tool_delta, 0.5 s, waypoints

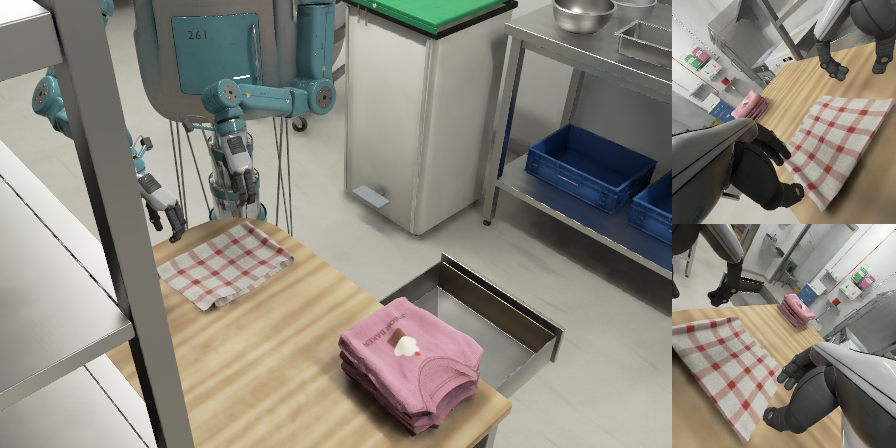R -357 926 1144, 2 100 -2, 80 -3 -60, 38, tips 15 21 124, 21 73 125, 4 73 125. L -217 927 1277, 1 100 -2, -46 2 89, 37, tips 15 -21 124, 21 -73 125, 4 -73 125. Base. Camera 1848, 0 62 78, 100 0 0

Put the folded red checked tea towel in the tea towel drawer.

R501504598500500504500t500501500i500500500m500500500 L503490597501500497501t500500500 B500500500
